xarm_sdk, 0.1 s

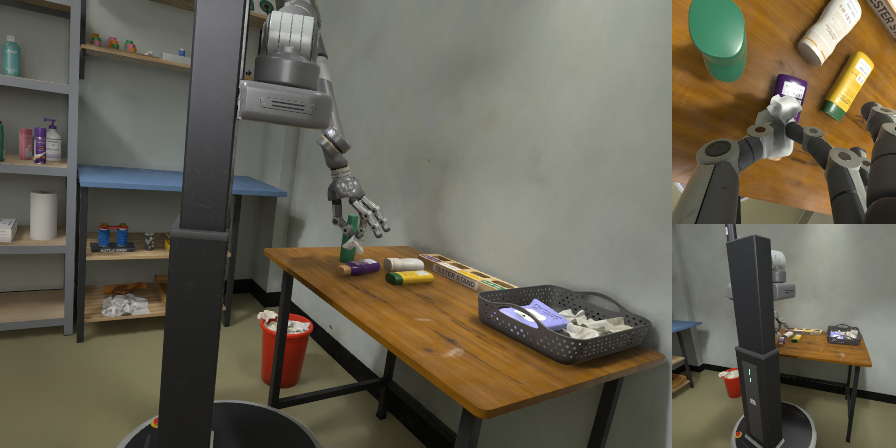R 342 232 877, 36 -7 -93, 69 -65 31, 0, tips 0 -12 176, 30 95 177, 0 11 179, -30 94 176. Base. Camera -46 -1096 1162, 23 95 -19, 97 -21 13
arm.set_servo_cartesian([342.1, 231.6, 876.8, 161.3, -10.6, 50.3])
arm.set_gripper_position(0)
arm.move_thumb(0.0, -12.0, 176.2)
arm.move_index(30.3, 94.6, 176.6)
arm.move_middle(0.0, 10.6, 179.1)
arm.move_ring(-30.3, 94.1, 176.0)
base.move(0.0, 0.0, 0.0)

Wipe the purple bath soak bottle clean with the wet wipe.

arm.set_servo_cartesian([341.4, 218.8, 846.7, 160.4, -10.0, 53.4])
arm.move_thumb(0.0, 8.7, 166.5)
arm.move_index(30.3, 94.5, 176.6)
arm.move_middle(0.0, -21.1, 162.0)
arm.move_ring(-30.3, 94.5, 176.7)
